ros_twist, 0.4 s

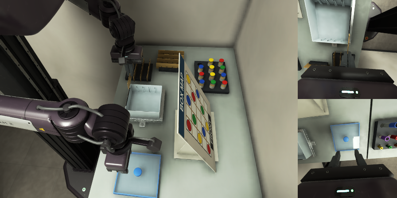R 276 -228 142, -1 0 -100, -1 -100 0, 46. L 224 145 105, 0 0 -100, -100 1 0, 0. Base. Camera 392 -420 708, -11 58 -80, 99 11 -5

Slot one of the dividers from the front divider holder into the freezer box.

right_twist: {linear: {x: 0.001, y: -0.001, z: -0.001}, angular: {x: 0.00, y: 0.00, z: 0.00}}
right_gripper: {position: 0.046}
left_twist: {linear: {x: 0.055, y: -0.183, z: -0.002}, angular: {x: 0.00, y: 0.00, z: 0.00}}
left_gripper: {position: 0.000}
cmd_vel: {linear: {x: 0.000, y: 0.000}, angular: {z: 0.000}}
